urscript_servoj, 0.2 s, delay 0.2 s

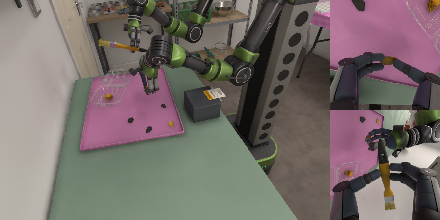R joints -13 26 107 19 -108 -67, 609 49 1049, 20 89 -41, -24 45 86, 15, tips 0 -16 129, 12 16 130, -12 16 130. L joints 5 17 105 48 -100 116, 589 164 913, 16 -13 -98, 24 -96 16, 17, tips 0 25 130, 12 -10 131, -12 -9 131. Torso joints 574. Base. Camera 663 900 1411, -14 -75 -64, -97 25 -7
servoj([-0.2192, 0.4599, 1.8652, 0.3358, -1.8871, -1.1713]) # right
rq_move(225) # right
set_thumb([0.000, -0.016, 0.129]) # right
set_index([0.012, 0.016, 0.130]) # right
set_middle([-0.012, 0.016, 0.130]) # right
servoj([0.0850, 0.3007, 1.8395, 0.8375, -1.7412, 2.0191]) # left
rq_move(220) # left
set_thumb([0.000, 0.025, 0.130]) # left
set_index([0.012, -0.010, 0.131]) # left
set_middle([-0.012, -0.009, 0.131]) # left
set_torso([0.574])
set_base([0.000, 0.000, 0.0000])

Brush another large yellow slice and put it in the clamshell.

servoj([-0.3539, 0.5174, 1.7253, 0.3105, -1.8843, -1.1878]) # right
rq_move(255) # right
set_thumb([0.000, -0.005, 0.122]) # right
set_index([0.012, 0.006, 0.125]) # right
set_middle([-0.012, 0.006, 0.125]) # right
servoj([0.2548, 0.4911, 1.6243, 1.0962, -1.6063, 1.8286]) # left
rq_move(250) # left
set_thumb([0.000, 0.018, 0.127]) # left
set_index([0.012, -0.005, 0.128]) # left
set_middle([-0.012, -0.005, 0.128]) # left
set_base([0.000, 0.000, 0.0003])
